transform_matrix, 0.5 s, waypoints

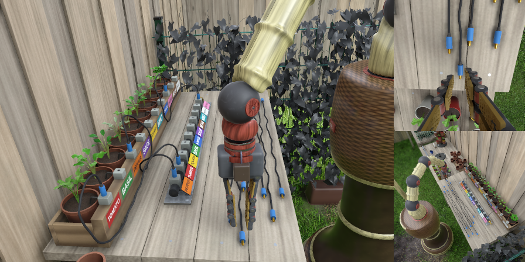R 522 472 70, 0 5 -100, -100 -8 0, 22. Base. Camera 524 1026 579, 13 -88 -45, -99 -11 -7
matrix: 0.076 -0.997 -0.003 0.522 -0.996 -0.076 0.050 0.472 -0.050 0.000 -0.999 0.070; gripper: 0.022
base: 0.000 0.000 0.000

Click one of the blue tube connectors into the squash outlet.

matrix: 0.067 -0.998 -0.007 0.520 -0.996 -0.067 0.066 0.480 -0.066 0.003 -0.998 0.063
